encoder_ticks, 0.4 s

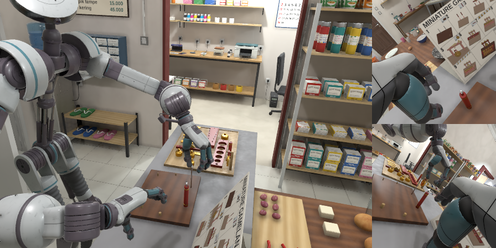R joints 22 50 -2 97 108 -66 -64, 620 -356 994, 22 44 -87, 37 79 49, 119, tips 21 -14 152, 30 130 154, 6 130 154. L joints 75 26 -68 103 40 -76 53, 713 -80 1036, 0 -9 -100, -95 30 -3, 30, tips 21 -33 153, 34 -83 155, 9 -83 154. Torso joints 544. Base. Camera 909 -969 1620, -24 88 -41, 96 28 4
2299,2621,2020,3154,3280,1294,1320,119,21,-14,152,30,130,154,6,130,154,2897,2339,1278,3216,2498,1183,2654,30,21,-33,153,34,-83,155,9,-83,154,544,0,0,2048

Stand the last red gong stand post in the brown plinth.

2299,2620,2019,3153,3280,1294,1320,119,21,-14,152,30,130,154,6,130,155,2886,2433,1302,3222,2524,1201,2627,30,21,-33,153,34,-84,154,10,-83,154,545,0,0,2048
